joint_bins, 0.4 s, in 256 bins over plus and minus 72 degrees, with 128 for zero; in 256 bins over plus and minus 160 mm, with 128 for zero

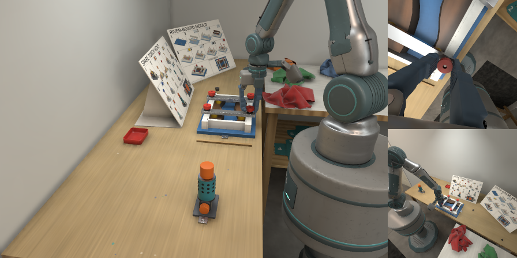R joints 52 20 132 0 29 -152, 273 -307 81, 0 0 -100, -98 -19 0, 30. Torso joints 165. Base. Camera 355 831 598, 12 -87 -48, -99 -13 0

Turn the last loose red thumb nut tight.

125 127 130 128 128 222 0 128 128 128 128
